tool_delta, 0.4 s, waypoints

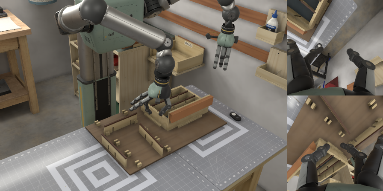R 78 768 1075, -10 99 4, -99 -10 6, 27, tips 0 -23 145, 23 103 129, 0 22 147, -23 102 129. L 406 661 1370, 1 100 0, 32 0 95, 63, tips 0 42 145, 23 -100 131, 0 -39 147, -23 -103 129. Base. Camera 890, 2 54 84, 100 -4 0

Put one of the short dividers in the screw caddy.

R566514530499510436501t500500500i500500499m500499500r500500500 L500500500500500500501t500501500i500497497m500500500r500500500 B500500500
